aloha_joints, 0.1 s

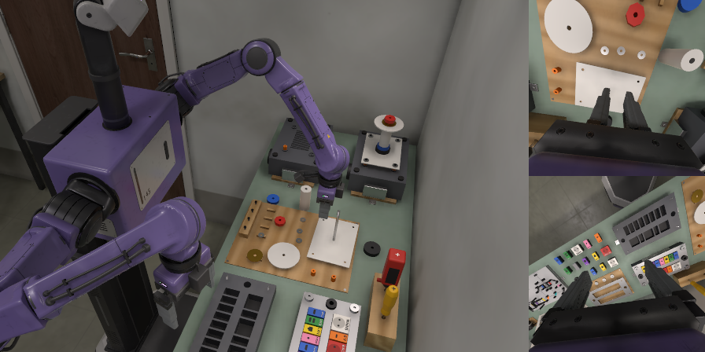R joints 159 79 48 123 64 134 -170, 369 -330 373, 0 0 -100, 29 96 0, 94. L joints 126 13 16 90 -18 -50 37, 547 223 117, 0 0 -100, -1 100 0, 26. Torso joints 780. Base. Camera 628 -732 1092, -21 72 -66, 96 29 1
[2.200, 0.227, 0.275, 1.565, -0.319, -0.864, 0.641, 0.28, 2.780, 1.372, 0.837, 2.139, 1.124, 2.344, -2.972, 1.00, 0.780, 0.000, 0.000, 0.000]

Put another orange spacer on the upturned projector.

[2.115, 0.062, 0.340, 1.480, -0.271, -0.848, 0.740, 0.28, 2.780, 1.372, 0.837, 2.139, 1.124, 2.344, -2.972, 1.00, 0.780, 0.000, 0.000, 0.000]
